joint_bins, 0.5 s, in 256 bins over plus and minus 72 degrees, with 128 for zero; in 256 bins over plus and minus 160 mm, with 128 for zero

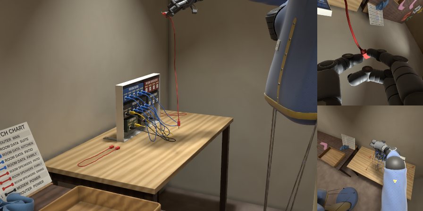R joints 71 121 -58 112 -31 37 32, 543 -728 1571, 82 41 -41, -19 86 48, 0, tips 0 -27 167, 15 0 171, -15 -25 119. Torso joints 916. Base. Camera 655 1443 1573, -3 -97 -23, -100 3 0

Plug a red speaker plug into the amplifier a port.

126 135 122 112 128 143 119 0 128 128 128 128 128 128 128 128 128 128 128 128 128
